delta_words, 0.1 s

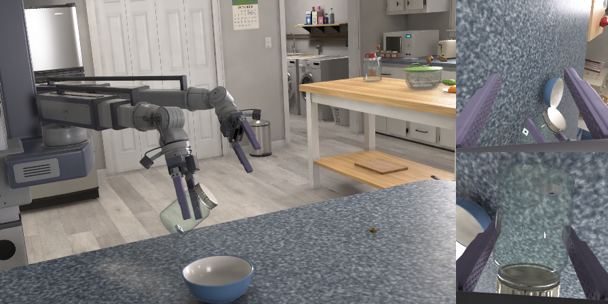R -114 435 1230, 19 90 -40, 23 35 91, 77. L 41 358 1438, 32 58 -75, 25 -82 -52, 80. Camera 1451, -2 23 97, 100 7 0

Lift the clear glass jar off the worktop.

R right 16 down 2 near 3 tipaway 2 ccw 19 tipright 1 close 10 L left 22 up 4 near 44 tipnear 4 cw 5 tipleft 6
